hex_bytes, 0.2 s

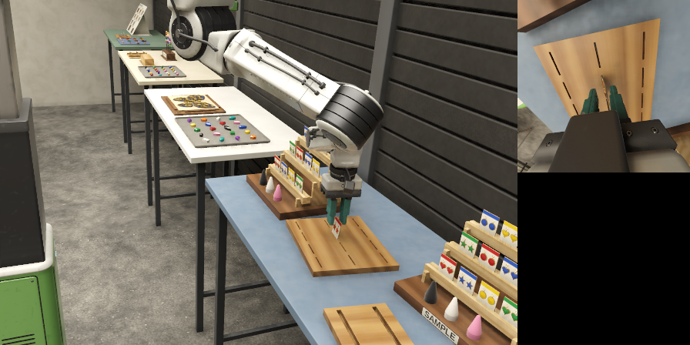R 239 606 1170, 0 100 0, 98 0 20, 24. Base. Camera 671, 2 38 92, 100 -5 0

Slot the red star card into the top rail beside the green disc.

801803813800800800BF3800800800
